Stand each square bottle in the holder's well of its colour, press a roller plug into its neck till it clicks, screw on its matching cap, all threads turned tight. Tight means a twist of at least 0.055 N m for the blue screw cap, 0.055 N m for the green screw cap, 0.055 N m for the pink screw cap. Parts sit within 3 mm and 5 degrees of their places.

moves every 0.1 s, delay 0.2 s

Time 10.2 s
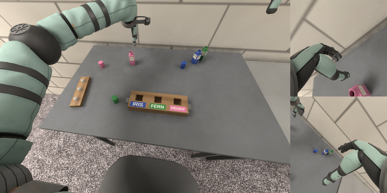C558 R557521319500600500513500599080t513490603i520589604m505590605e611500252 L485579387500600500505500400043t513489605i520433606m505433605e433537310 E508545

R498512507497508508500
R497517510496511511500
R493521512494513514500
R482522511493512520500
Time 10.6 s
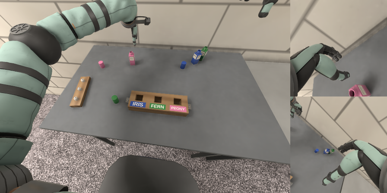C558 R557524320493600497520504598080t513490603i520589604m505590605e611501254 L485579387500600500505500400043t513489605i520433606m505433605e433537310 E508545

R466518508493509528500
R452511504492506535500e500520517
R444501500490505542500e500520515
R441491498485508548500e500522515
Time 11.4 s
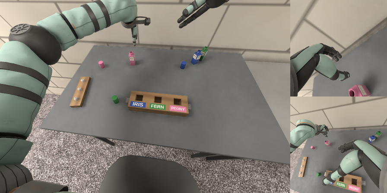C558 R521529326411543483514560579080t513490603i520589604m506590605e611518267 L485579387500600500505500400043t513489605i520433606m505433605e433538310 E508545

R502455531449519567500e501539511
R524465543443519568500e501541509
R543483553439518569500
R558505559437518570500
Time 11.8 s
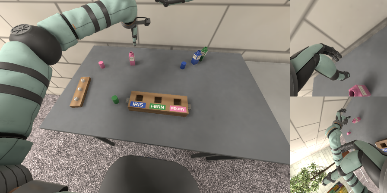C558 R513508335415449515455584531080t513490603i520589604m506590605e611531272 L485580387500600500505500400043t513489605i520433606m505433605e433538310 E508545

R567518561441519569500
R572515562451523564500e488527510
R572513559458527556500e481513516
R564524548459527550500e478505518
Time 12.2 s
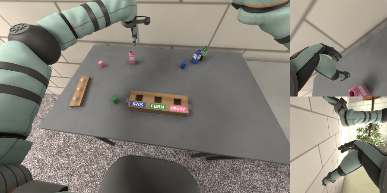C558 R539508363495449586401511501080t513490603i520589604m505590605e612547273 L485579387500600500505500400043t513489605i520433606m505433605e433537309 E508545

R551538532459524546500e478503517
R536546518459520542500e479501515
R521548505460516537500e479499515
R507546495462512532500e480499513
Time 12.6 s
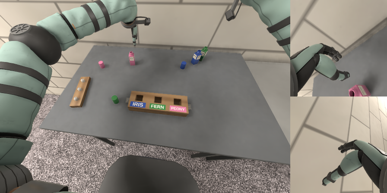C558 R569522385543526587426454550080t513490603i520589604m506590605e604551280 L485579387500600500505500400043t513489605i520433606m505433605e433537310 E508545

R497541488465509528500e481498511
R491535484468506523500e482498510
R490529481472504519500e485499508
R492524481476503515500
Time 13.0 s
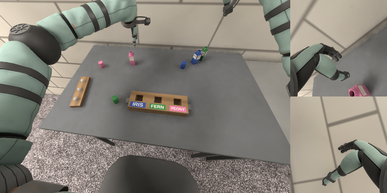C558 R573546383526585546462466586080t513490603i520589604m506590605e597551284 L485579387500600500505500400043t513489605i520433606m505433605e433537309 E508545

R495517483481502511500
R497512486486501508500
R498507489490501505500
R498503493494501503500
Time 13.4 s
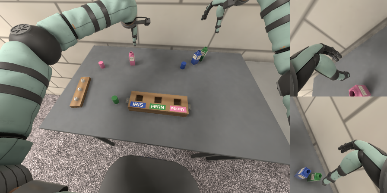C558 R569558375505599510471492595080t513490603i520589604m506590605e593551286 L485580387500600500505500400043t513489605i520433606m505433605e433537310 E508545

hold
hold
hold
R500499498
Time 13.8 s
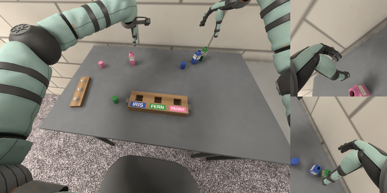C558 R568560372500600500472500596080t513490603i520589604m505590605e592550287 L485580387500600500505500400043t513489605i520433606m505433605e433537310 E508545

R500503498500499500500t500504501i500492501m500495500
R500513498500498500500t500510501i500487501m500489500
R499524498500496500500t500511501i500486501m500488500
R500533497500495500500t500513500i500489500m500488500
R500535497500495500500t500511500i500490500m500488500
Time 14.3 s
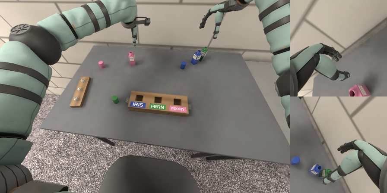C558 R568563372500600500471500596077t513493604i520582605m505585605e593552286 L485580387500600500505500400043t513489605i520433606m505433605e433537310 E508545

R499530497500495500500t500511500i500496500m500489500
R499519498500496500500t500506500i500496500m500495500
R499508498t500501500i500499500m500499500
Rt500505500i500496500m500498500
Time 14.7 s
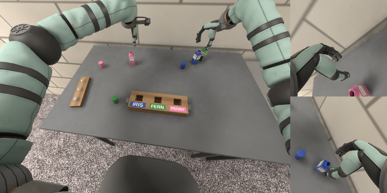C558 R568578371500600500464500593050t513507605i520569606m505570605e594561284 L485580387500600500505500400043t513489605i520433606m505433605e433537309 E508545

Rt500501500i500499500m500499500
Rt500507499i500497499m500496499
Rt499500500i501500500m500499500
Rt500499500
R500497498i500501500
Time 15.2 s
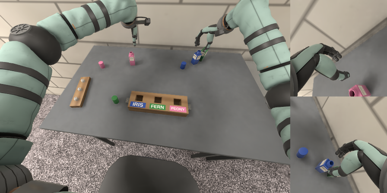C558 R568581371500600500462500593040t513514604i520566605m505566605e595563284 L485580387500600500505500400043t513489605i520433606m505433605e433537310 E508545

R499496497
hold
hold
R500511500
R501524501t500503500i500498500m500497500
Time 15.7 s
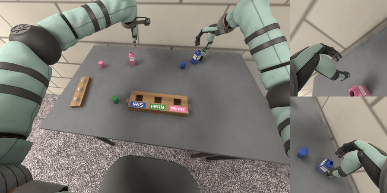C558 R568580371500600500462500593042t513512604i520567605m505567605e595562284 L485580387500600500505500400043t513489605i520433606m505433605e433537310 E508545

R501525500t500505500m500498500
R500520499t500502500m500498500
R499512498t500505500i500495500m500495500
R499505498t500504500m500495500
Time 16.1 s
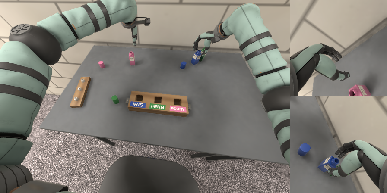C558 R568588372500600500462500593039t513513605i520566605m505565605e595567283 L485580387500600500505500400043t513489605i520433606m505433605e433537310 E508545

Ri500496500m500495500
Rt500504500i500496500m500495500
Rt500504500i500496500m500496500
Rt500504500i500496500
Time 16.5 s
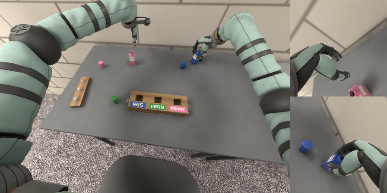C558 R568592371500600500462500593030t513518605i520561605m505560605e594569282 L485579387500600500505500400043t513489605i520433606m505433605e433537310 E508545

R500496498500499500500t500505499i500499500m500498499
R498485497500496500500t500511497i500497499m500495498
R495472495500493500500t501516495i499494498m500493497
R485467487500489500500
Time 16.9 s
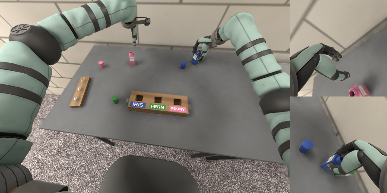C558 R568591371500600500461500592025t513520605i520558605m505558605e594568282 L485580387500600500505500400043t513489605i520433606m505433605e433537310 E508545

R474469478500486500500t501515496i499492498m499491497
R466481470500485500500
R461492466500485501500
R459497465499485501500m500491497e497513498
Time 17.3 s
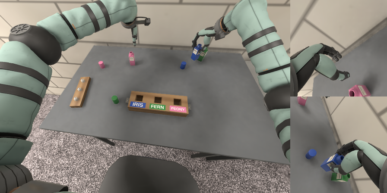C558 R562580366500600500448500585023t513522604i520558605m506557605e595564283 L485580387500600500505500400043t513489605i520433606m505433605e433537309 E508545

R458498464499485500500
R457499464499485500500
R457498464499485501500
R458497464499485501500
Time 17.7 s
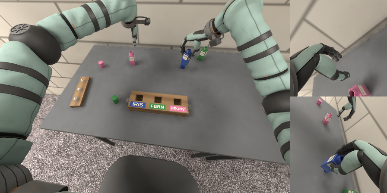C558 R544578352500600500430500571023t513522604i520557605m505557605e596568281 L485579387500600500505500400043t513489605i520433606m505433605e433537310 E508545

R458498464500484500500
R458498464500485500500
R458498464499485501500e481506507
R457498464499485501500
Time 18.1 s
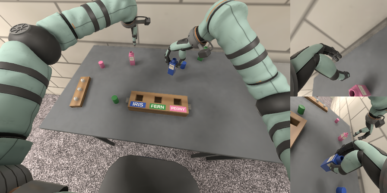C558 R524578335501600501414500551023t513522604i520557605m505557605e591570283 L485579387500600500505500400043t513489605i520433606m505433605e433537310 E508545

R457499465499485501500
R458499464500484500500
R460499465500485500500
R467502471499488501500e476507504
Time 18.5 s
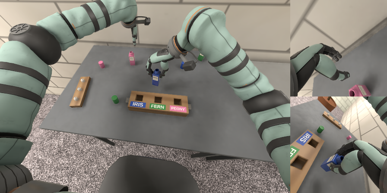C558 R505578320500600500405500531023t513522604i520557605m505557605e582571287 L485579387500600500505500400043t513489605i520433606m505433605e433537310 E508545

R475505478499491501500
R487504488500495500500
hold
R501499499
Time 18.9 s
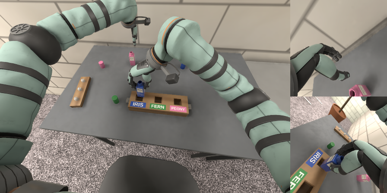C558 R492580309500600500401500514023t513522604i520557605m505557605e575573288 L485579387500600500505500400043t513489605i520433606m505433605e433537310 E508545

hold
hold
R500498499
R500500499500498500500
